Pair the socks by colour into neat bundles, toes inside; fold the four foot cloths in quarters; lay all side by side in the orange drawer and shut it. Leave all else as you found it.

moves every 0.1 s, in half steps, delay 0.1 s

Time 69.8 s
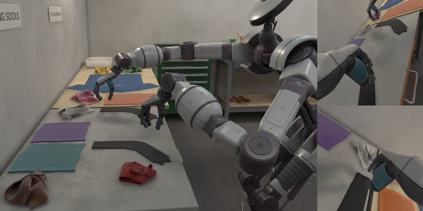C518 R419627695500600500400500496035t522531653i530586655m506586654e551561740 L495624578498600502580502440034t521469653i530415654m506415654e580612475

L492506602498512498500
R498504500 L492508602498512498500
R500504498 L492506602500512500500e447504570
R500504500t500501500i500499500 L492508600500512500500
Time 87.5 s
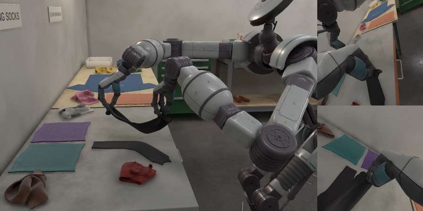C518 R445605585500600500400500496000t522552651i530568654m506567653e522552691 L508605557500600500560500420000t521444650i530432653m506432653e590600460

R498522496 L498522496
R498528498 L498528496
R497532496e500510498 L497530496
R497532494 L497532494
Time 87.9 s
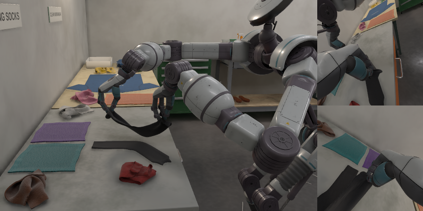C518 R445611584500600500400500496000t522552651i530568654m506567653e522554690 L507611556500600500560500420000t521444650i530432653m506432653e592602459

R495530489 L495530487
R492530483 L494530483
R490530481 L492532479
R489532478 L490532479
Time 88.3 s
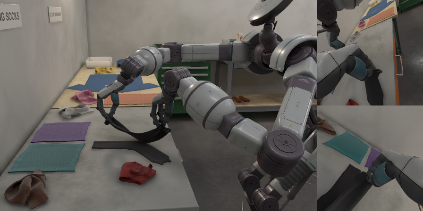C518 R443617581501600500400501496000t522552651i530568654m506567653e521558686 L506618553500600500560500420000t521444650i530432653m506432653e596604458

R490532479500500502500 L490530479
R489530476 L491530477
R489530478e493510471 L491530475
R489532476e495510471 L489532474e515498490
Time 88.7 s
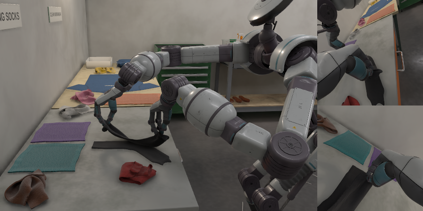C518 R440624576500600500400500496000t522552651i530568654m506567653e520561680 L504624548500600500560500420000t521444650i530432653m506432653e599605457

R489532474e494514467 L489532474
R489532476 L489532474
R489532476 L491532477
R487530478 L491530477
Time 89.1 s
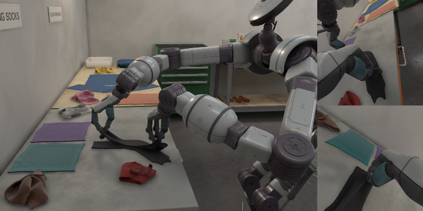C518 R438631571500600500400500496000t522552651i530568654m506567653e519565674 L502631543500600500560500420000t521444650i530432653m506432653e603605455

R487530476 L491530475
R487532476 L491532475
R489528478 L493528477
R494516487 L496518485
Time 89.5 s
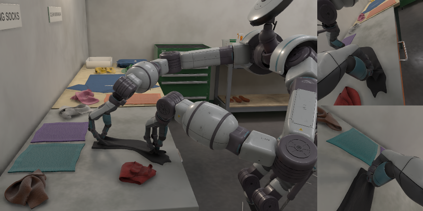C518 R435637566500600500400500496000t522552651i530568654m506567653e519569667 L500638537500600500560500420000t521444650i530432653m506432653e605606455

hold
hold
hold
hold
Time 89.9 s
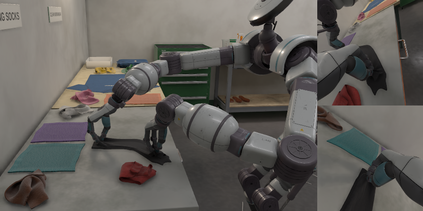C518 R435638565500600500400500496000t522552651i530568654m506567653e519569667 L500638537500600500560500420000t521444650i530432653m506432653e606606455

hold
R500500498 L500500498
R500500496
hold
hold
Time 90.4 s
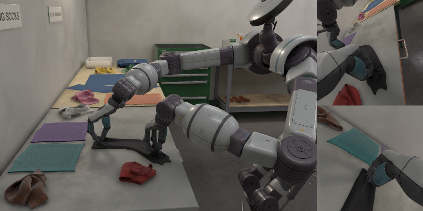C518 R435638565500600500400500496000t522552651i530568654m506567653e519569666 L500638536500600500560500420000t521444650i530432653m506432653e606606455

hold
hold
R498508502 L500508500
R496518503e500502498 L502516500
R496520503 L502520500
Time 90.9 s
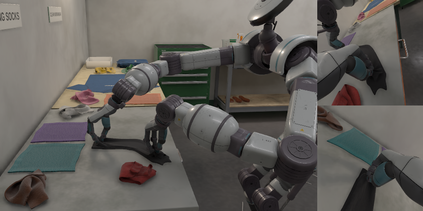C518 R435640565500600500400500496000t522552651i530568654m506567653e519570666 L500640536500600500560500420000t521444650i530432653m506432653e606607455

R496512502 L500514498
R496508502 L502508498
R494502501
R494500501t501512496i499489496m500498499 L502502496t502492497i500509497m500503499
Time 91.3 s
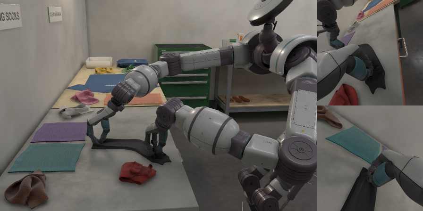C518 R434642566500600500400500496000t522552651i530568654m506567653e519570666 L500642536500600500560500420000t521444650i530432654m506432653e607607455

R494502499t500501500i500498499m500502501 L502502496t501504501i500501499m500499500
R494502499t500492502i500503500m500505502 L504502497t500513503i500495501m500495501
R494500499t500491502i500503500 L505502495t500512503m500496501
R494500501t500488502i500507500m500507501 L505500495t500515503i500492501m500493502
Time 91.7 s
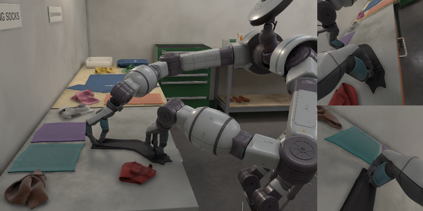C518 R432642565500600500400500496003t522548652i530570654m506571654e519570665 L501642535500600500560500420004t521453652i530429654m506429654e608607454

R496502500t500491502i500503501m500502501 L505500495
R496502500t500490501i500505500m500504500 L503502494t500512501i500492500m500492501
R494502499i500501500m500502500 L503502494t500507501i499495501m500495501
R494504501t500490501i500505500m500505500 L503502492t500508500i499493500m500492500
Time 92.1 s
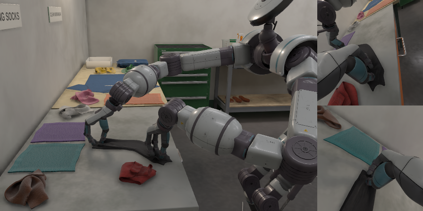C518 R431641565500600500400500496017t521538653i530576654m506575655e519570664 L502642534500600500560500420023t521465654i530421654m506422654e609606453

R496504500t500494500i500502500m500502500 L503502492
R496502500t500492500i500504500m500504500 L503502494t501508499i500493500m500491500
R496504500t500495500i500502500m500502500 L503502494t501505500
Rt500493500i500505500m500505500 L503502494t501507499i501492500m499491500
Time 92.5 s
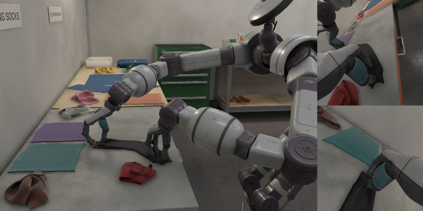C518 R430642566500600500400500496028t521531653i530579654m506580655e519570664 L503642533500600500560500420037t522472653i529415655m506414654e610606452

R498502498t500496500i500503500m500503500 Lt500501500i501492500m499492500
Rt500493500i500506500m500506500 L500502498t500502500i501490500m500490500
R498502500 L500500498i500492500m500492501
R498500500t501496500 L500498498i500495500
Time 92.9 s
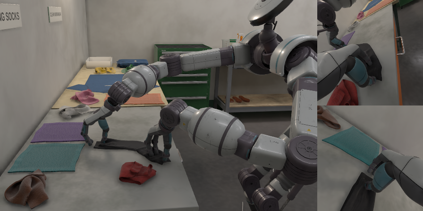C518 R430642565500600500400500496039t521526653i530585654m506585655e519570663 L503642532500600500560500420050t522475653i530404654m506404654e611606452

R498492500t501498500 L498494500i500499500
R500478500t501500500 L498484500i500501500m500500501
R500464500t500502500 L500472500i500505500m500502500
R500454500t500504500e496470503 L500462500i500505500m500506500
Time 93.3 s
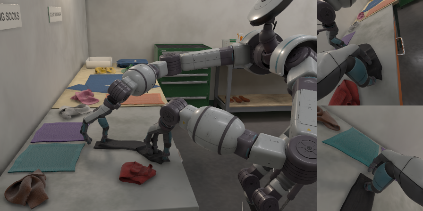C518 R430637565500600500400500496041t522525653i530586654m506586655e519569664 L503639532500600500560500420051t522475653i530404654m505403655e610604452

R500452500t500504500 L500462500i500504500
R500468500 L500476500i500502500m500504500
R500490500
hold
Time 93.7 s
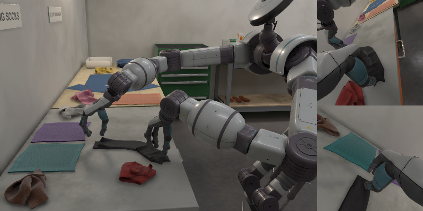C518 R430630565500600500400500496037t522529653i530586654m506586655e518565665 L503633532500600500560500420047t522475653i530408654m506408655e609603451

hold
R495476538t499499500i500501500m500502500
R491452573t499498500i500502500
R486452595m500502500e507474577
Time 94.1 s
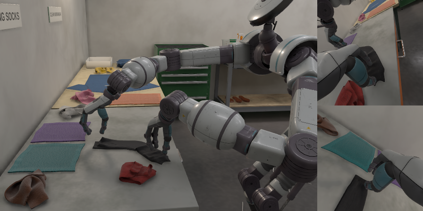C518 R429626573499600500400499497039t521528653i530587655m506588655e519563672 L503634532500600500560500420046t522475653i530409654m506409655e609603451

R489472593t500498500i500502500m500502500e511480576
R489488593500498498500e515490576
R491494594500494498500t500498500i500502500e519492579
R490492598500492498500m500501500
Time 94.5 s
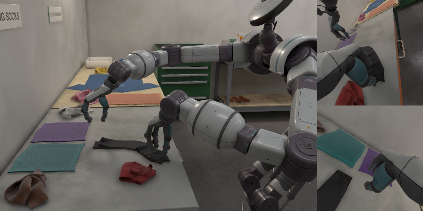C518 R427622593500600500400500494043t521527653i530589655m506590655e522559688 L503634532500600500560500420046t522475653i530409654m506409655e609603451

R490490601500492500500m500501500
R490494601500490500500
R491496604500488500500t500499500i500501500m500501500e529496574
R491496604500488498500e534494573
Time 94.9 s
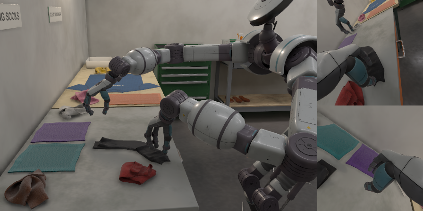C518 R425620615499600500401499487045t521526653i530590655m506591655e528559705 L503633532500600500560500420046t522475653i530409654m506409655e609603451

R491496606500486498500e536496571
R491500610498484500500e536500569
R491500604498484500500e537500563
R494498566500490500500
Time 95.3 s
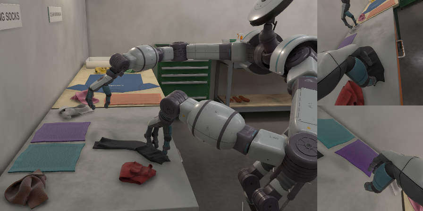C518 R423620638500600500403500476046t521525653i530591655m506591655e536559720 L503633532500600500560500420046t522475653i530409654m506409655e609603451

R499500522
hold
hold
hold
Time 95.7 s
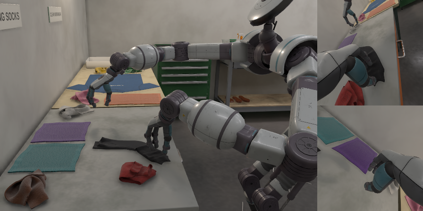C518 R423620640500600500403500474046t521525653i530591655m506591655e537559721 L503634532500600500560500420046t522475653i530409654m506409655e609603451

hold
R500500502
R500500502
hold
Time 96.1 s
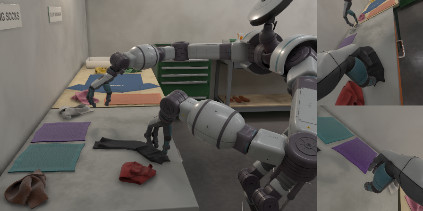C518 R423620641500600500403500474046t521525653i530591655m506591655e537559721 L503633532500600500560500420046t522475653i530409654m506409655e609603451

hold
hold
L502512500502502502500t500501500m500499500
L502524500506504503500
L502530500
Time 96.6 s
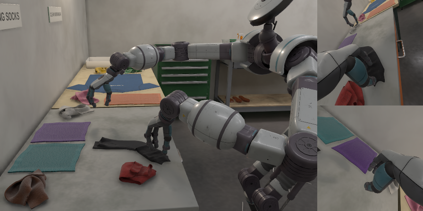C518 R423620641500600500403500474046t521525653i530591655m506591655e537559721 L503635532499600501560501420047t522476653i530409654m506408655e611604451

L500530500502500502500
L500530500502500502500
L500526500t500498500i500501500m500503500
L500518502t500499500i499500500m500501500
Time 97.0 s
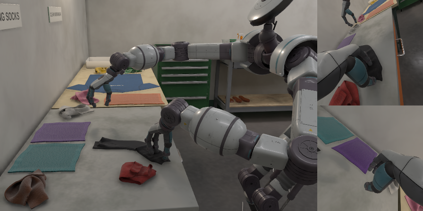C518 R423620641500600500403500474046t521525653i530591655m506591655e537559721 L503641532498600503559504419048t522476653i530409654m505408655e613606452

L497506506t500494499i500503499m500502499
L497504506t501486498i500509499m500505499
L495504505t501477495i500514497m501507498
L495504505t501479495i500514497m501508498
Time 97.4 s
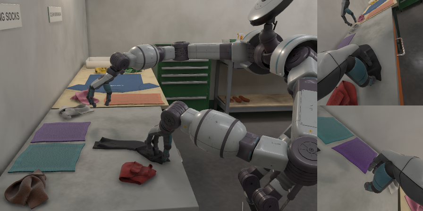C518 R423620641500600500403500474046t521525653i530591655m506591655e537559721 L503642533497600503559504419033t522467652i530415654m506412654e612607452

L497504506t501484496i500511498m500508499
L497502506t501491498i500508499m500506500
L498500504t500494499i500506499m500505500
L498502504t500494499i500507499m500505500
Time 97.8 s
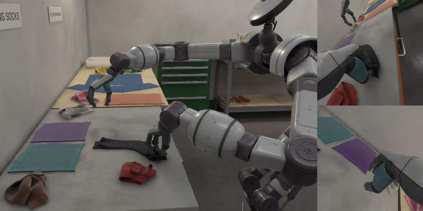C518 R423620641500600500403500474046t521525653i530591655m506591655e537559721 L502643534498600503559504419005t523449648i530427652m506422652e611607453

L498502504t501492498i500507499m500505500
L498502504t501491497i500509498m500505499
L498502504t501490497i500510497m500505499
Lt501489496m500505499
